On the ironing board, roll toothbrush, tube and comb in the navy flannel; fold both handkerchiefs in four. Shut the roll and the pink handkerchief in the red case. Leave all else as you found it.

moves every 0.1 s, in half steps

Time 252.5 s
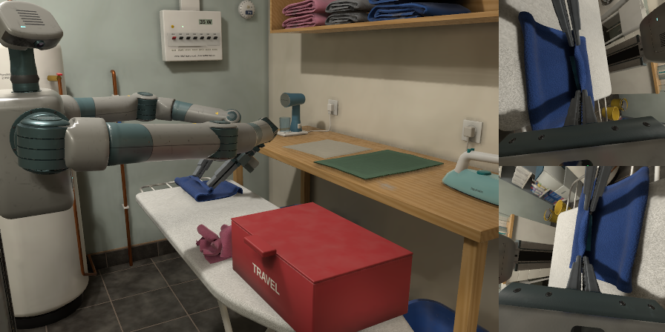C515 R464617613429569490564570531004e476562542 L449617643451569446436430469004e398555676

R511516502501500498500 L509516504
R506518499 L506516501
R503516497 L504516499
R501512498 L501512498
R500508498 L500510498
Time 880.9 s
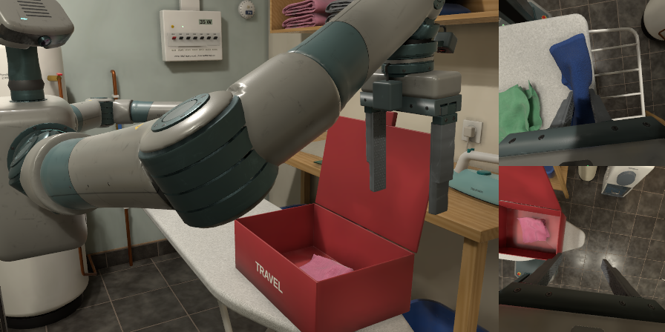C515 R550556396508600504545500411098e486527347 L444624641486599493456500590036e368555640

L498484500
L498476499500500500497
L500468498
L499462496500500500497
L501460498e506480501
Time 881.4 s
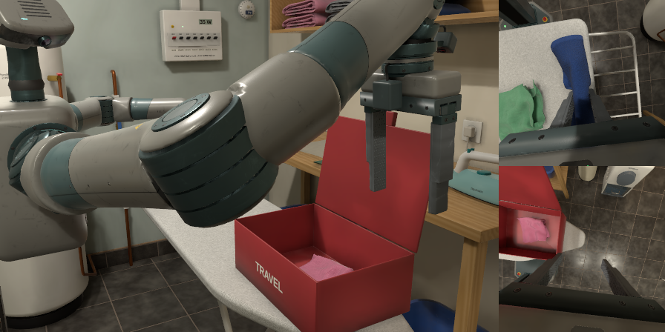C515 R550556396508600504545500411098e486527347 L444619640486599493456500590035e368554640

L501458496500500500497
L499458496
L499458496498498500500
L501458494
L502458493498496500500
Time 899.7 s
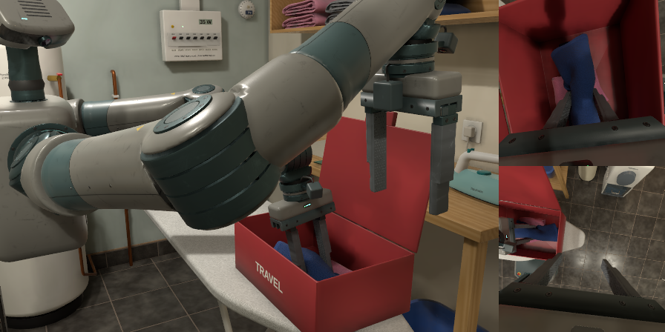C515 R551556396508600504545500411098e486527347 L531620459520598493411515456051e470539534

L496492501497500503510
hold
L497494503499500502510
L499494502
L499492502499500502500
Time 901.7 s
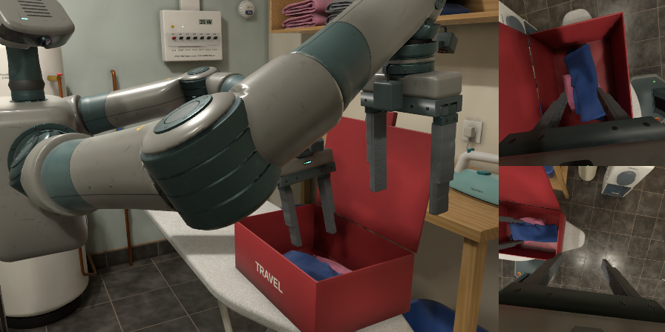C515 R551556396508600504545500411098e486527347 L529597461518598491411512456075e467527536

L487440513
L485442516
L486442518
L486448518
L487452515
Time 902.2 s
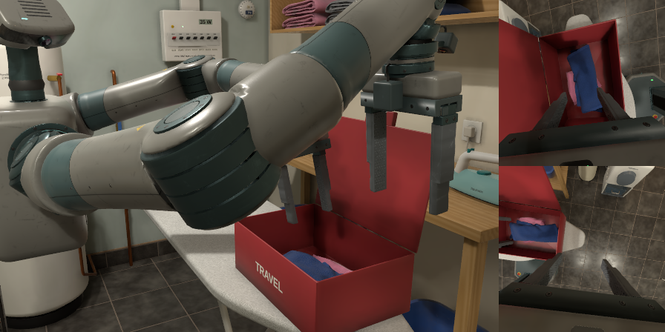C515 R551556396508600504545500411098e486527347 L527586464519598491411513456075e465520539

L489462513
L490472511
L491482506
hold
hold
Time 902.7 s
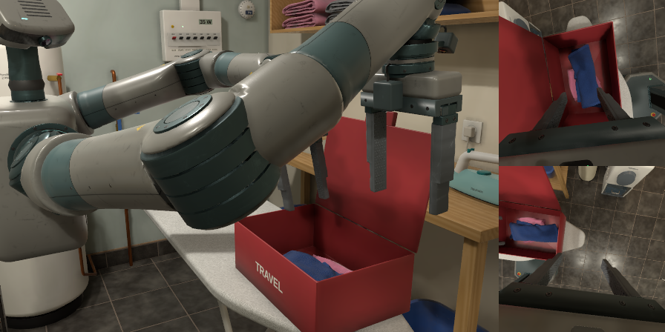C515 R551556396508600504545500411098e486527347 L526581465518598492411513456075e464517541

hold
hold
R497492503 L492494508
R497484505500500498500 L484488518501502498504
R497474511e502482508 L473480533501506498500
R496464517 L464474548501508498506
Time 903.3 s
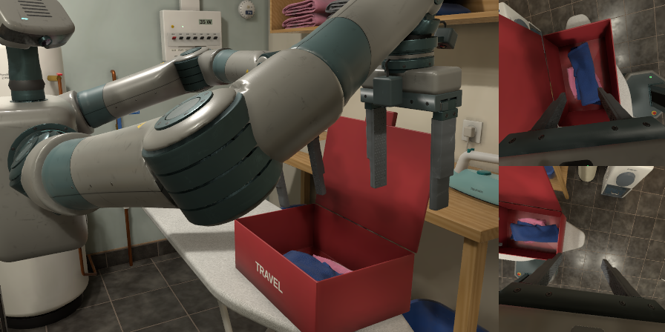C515 R551554397508600504545500411098e486526347 L524579468519598492411514457082e464516544

R496456526501500496500 L453468561502510500500
R498448533 L446466573502512500504
R499448539503500495500 L441464578502514501500
R500446543 L437466581502514501503
R501450547503500495500 L435470581502514501500
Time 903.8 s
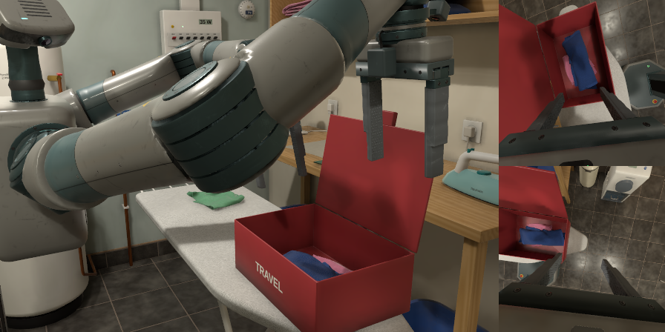C515 R551544404510599505545500411098e488520351 L514573482519598491407515465089e459511560

R502452551 L433478582502514500504
R501456557503500495500 L434484584502514500500
R501458564503500495503e513454536 L431490582502514500504e456494589
R502460569502500493500 L431494582500516500500e454498589
R504458577 L429498581500516500503
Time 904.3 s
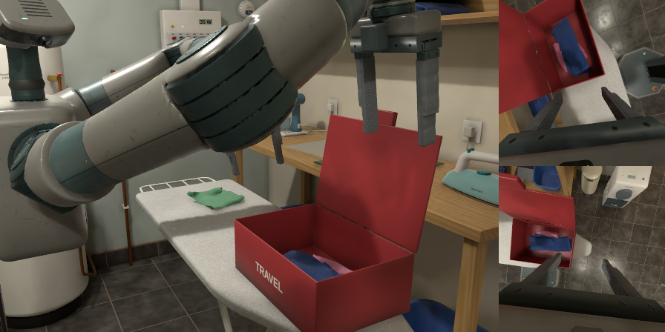C515 R552537414513599506545500411101e490512358 L502571497519598491405516474097e450509579

R506460585502500493500 L429498581498514500500
R508462593 L429498581498514500504
R509466599502500493500 L429498581498514500500
R510470602502500493503 L429500581500514500504
R512474602 L428500579500514500500
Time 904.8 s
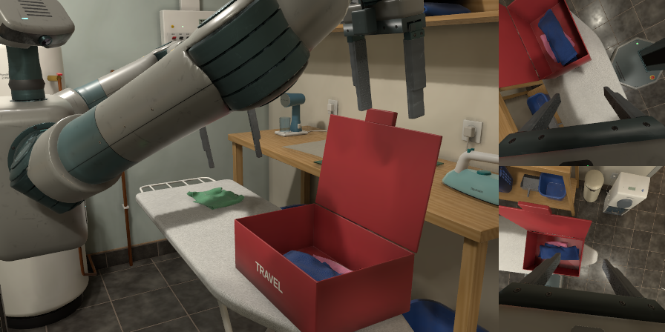C515 R554530432517598508545499410104e495504369 L489571513519597488403517483108e439511597

R512476602503500495500e524464572 L430500578498514500504
R514482602505500495500e522466573 L431498580498514500500
R514488602 L431498582498514500505
R516494601503500495500 L431500582498514499500e415524576
R516496599 L431504582498516499506
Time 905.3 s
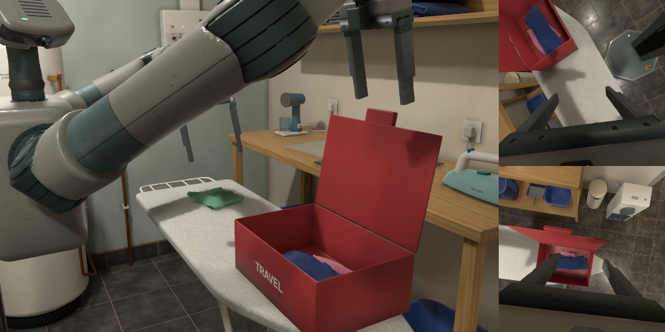C515 R558527454520598509544500410104e499497383 L475571531518597484402517494123e424516614

R518500599501500496500 L433506582498516499500
R518502599 L433508582498514499504
R518504590 L440508576497514497500
R517504580501500498500 L447508568498512499500
R513504563 L457506553500510498500
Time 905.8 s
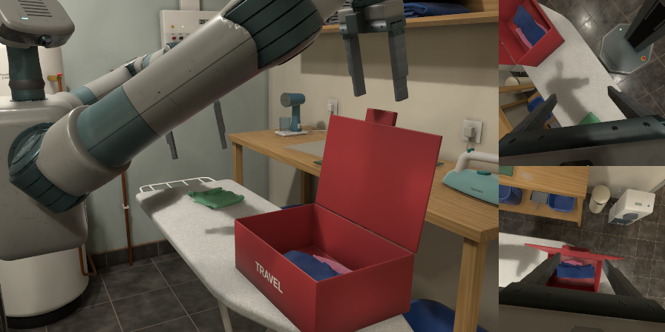C515 R562528472521597510544499410104e503494398 L463573546518596480402519503127e405523627

R511504547 L468504539
R507504527 L480502521500504500500
hold
L495500503
hold
hold
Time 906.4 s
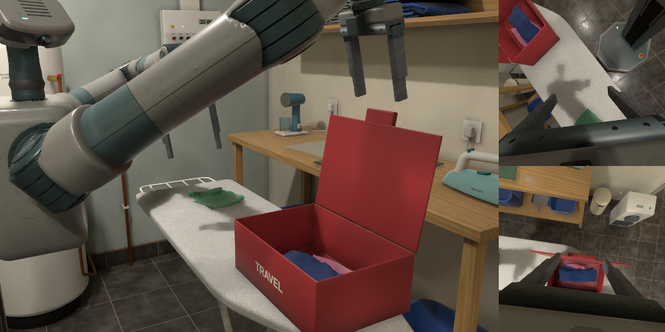C515 R564529477522597510544499410104e505494404 L460573550518596480402519505127e399526630

hold
hold
hold
R497498497 L500498498
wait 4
R498500499
R498504500500500500497
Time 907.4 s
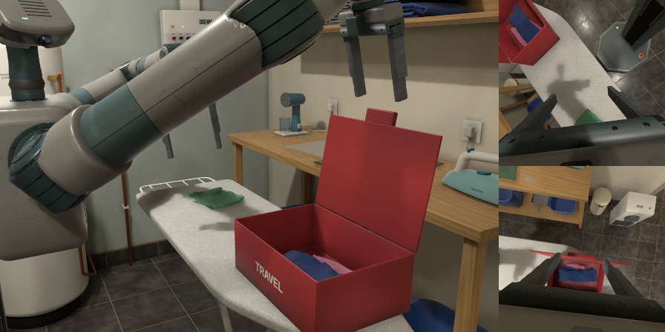C515 R564529476522597510544499410104e505494403 L460573550518596480402519505127e399526630

R499512502
R500518502
R503524503502500500500
R503528503
R503530503
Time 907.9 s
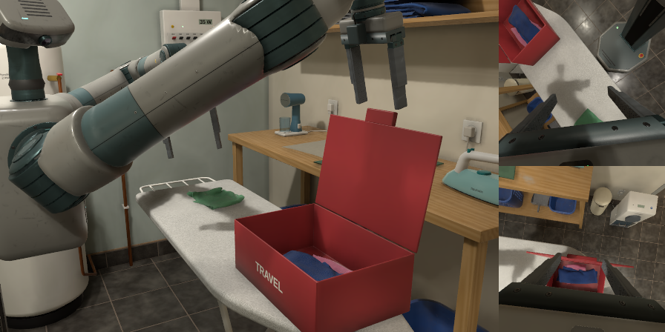C515 R564533477522597511544500410101e506496402 L460573550518596480402519505127e399526630

R503532503500500500497
R505528503
R505526503
R502520501
R500514502
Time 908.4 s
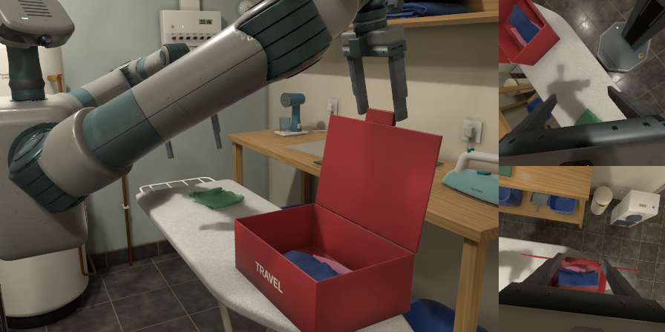C515 R566539478522597510544500410098e507499402 L460573550518596480402519505127e399526630

R500508500
R498502500
hold
hold
R498498499502500500496
hold
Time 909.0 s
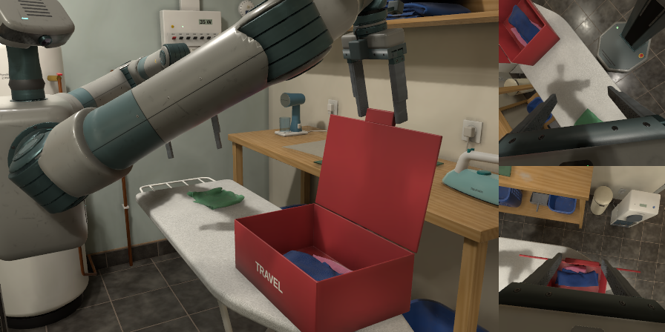C515 R566540478522597511544500410098e507499402 L460573550518596480402519505127e399526630

R498498499500500500496
hold
R498498500500500498496
hold
R498498499500500500496
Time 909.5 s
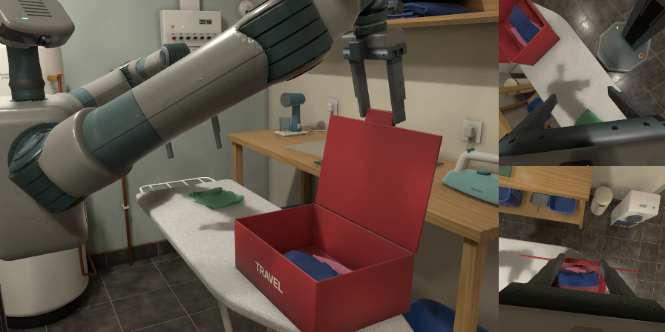C515 R566540478522597511544500410087e507499401 L460573550518596480402519505127e399526630

hold
R498498499500500500496
hold
R496498501500500500496
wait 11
R491496498
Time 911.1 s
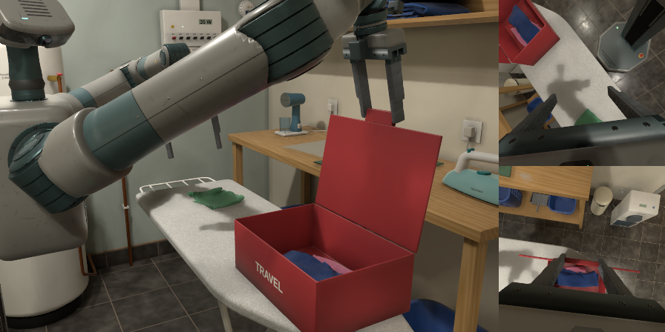C515 R566540478522597511544500410080e507499401 L460573550518596480402519505127e399526630

R484494494
R473492490e491492490
R463492484499498502500 Le498498500
R454492480
R445494476497498505500
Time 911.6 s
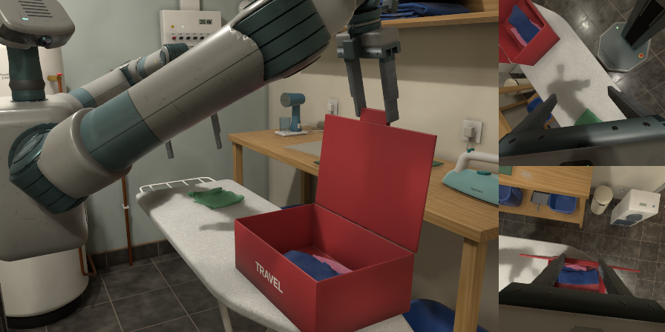C515 R562539476522597511544500410080e506498398 L460573550518596480402519505127e399525630

R442496473
R440498471497498505500
R440500471497500505500
R440502471
R442506471497500505500
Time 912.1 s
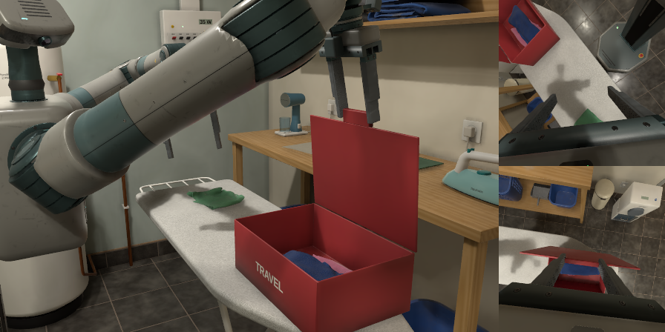C515 R551539470520598510544500410080e503498390 L460573550518596480402519505127e399525630

R442508471
R442512473497500505500
R442514473
R442516473497500505500e489504470
R444518472497500505500
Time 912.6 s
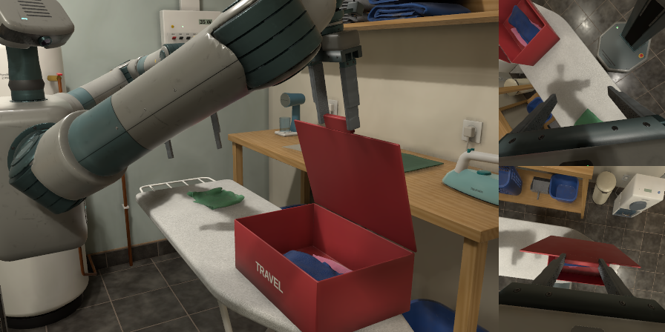C515 R540541465518598509544500410080e500500382 L460573550518596480402519505127e399525630

R444522472
R446524474497500505500
R446526474497500505500
R449528475497500505500
R449532475497500505500
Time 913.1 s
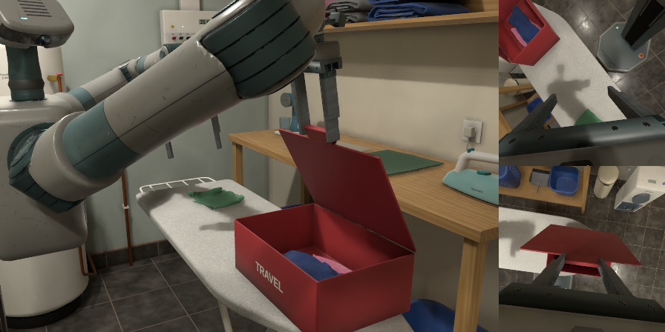C515 R529546460515599508544500410080e498502375 L460573550518596480402519505127e399525630

R449534475497500505500
R451536477497498505500
R454538478e492516475
R456540478497500505500e492516477
R456542480e493516479
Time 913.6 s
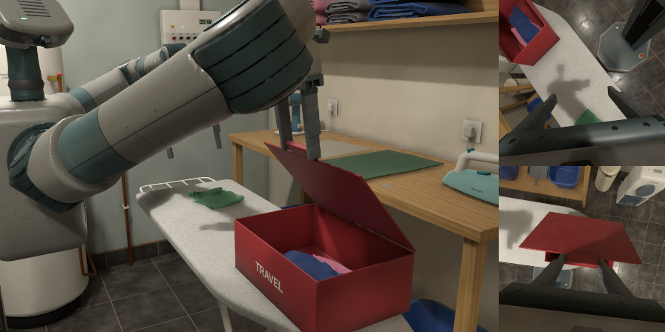C515 R520553455513599506544500410080e496505370 L460573550518596480402519505127e399525630

R458544479497498505500
R460546481
R461548483497498505500
R463548484499500504500
R465550484497500505500
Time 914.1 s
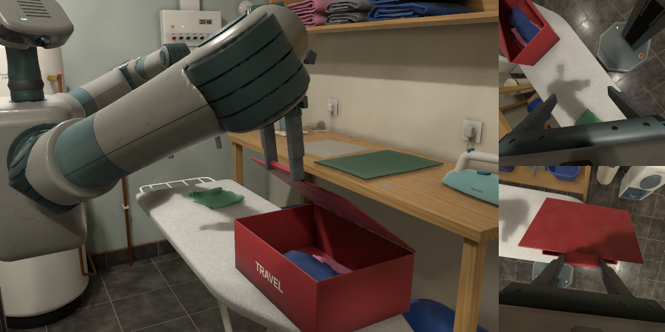C515 R513561452511599505545500410080e495510365 L460573550518596480402519505127e399525630

R468552485
R470554487497500505500
R472554488
R475554490499500504500e502520489
R477556489
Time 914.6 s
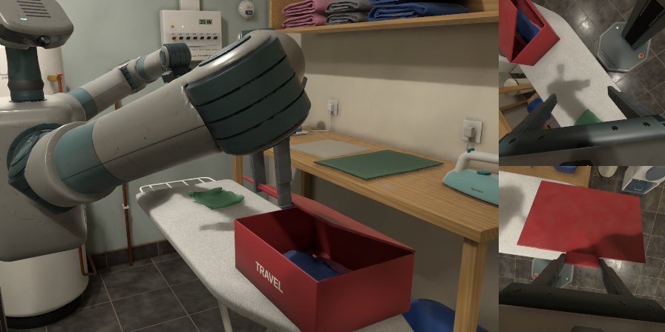C515 R507573449508600504544500410080e495515362 L460573550518596480402519505127e399525630

R479556491499500504500
R481558490
R484558492497500505500
R486558493
R488554495
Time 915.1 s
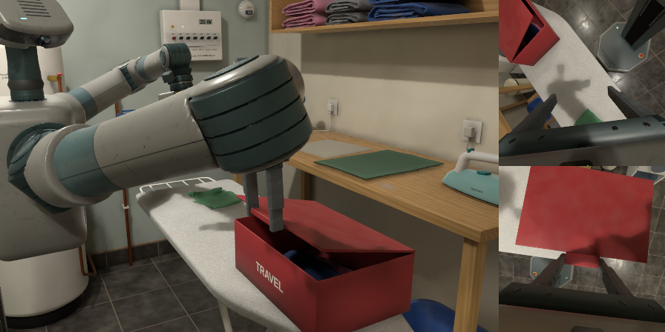C515 R503584447506600503545500410080e496520360 L460573550518596480402519505127e399525630

R491548496499500502500
R493538498499500502500
R496528499
R496516499
hold
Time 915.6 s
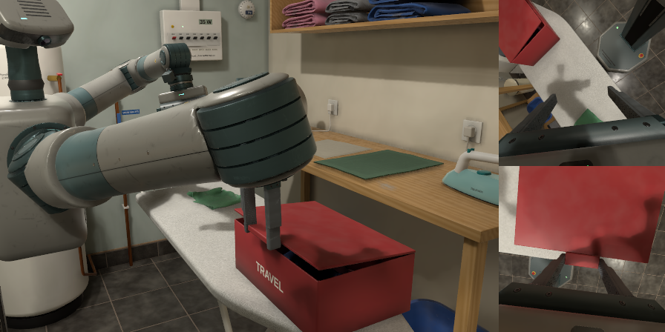C515 R502592446505600502545500410080e497523360 L460573550518596480402519505127e399525630

R498502500
hold
hold
R498498500500500500490
hold
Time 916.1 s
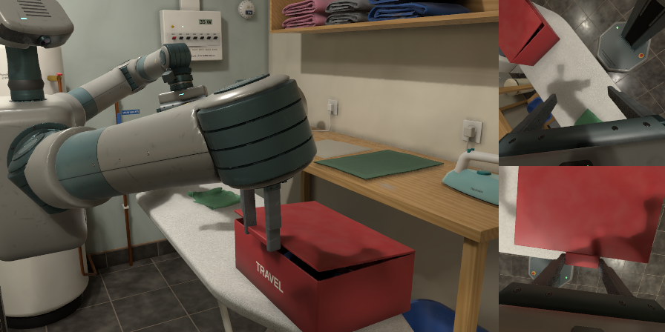C515 R502593446505600502545500410079e497523360 L460573550518596480402519505127e399525630

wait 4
R498500500
R498504500
R498508500e501496504
R498512500
R498512500499500502500
R498512500
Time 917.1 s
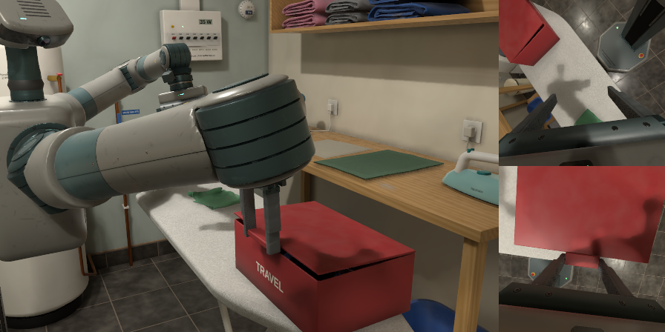C515 R502594446505600503545500410080e497523360 L460573550518596480402519505127e399525630

R498512500
R498514500
R498514500
R498514500
R498514500
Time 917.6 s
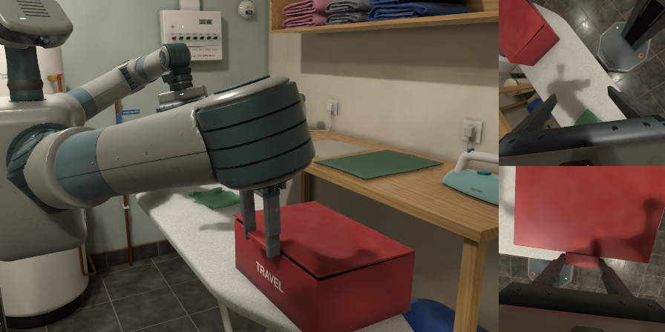C515 R502595446505600503545500410080e497524360 L460573550518596480402519505127e399525630

R498514500
R498516500
R498516500
R498516500
R498514500
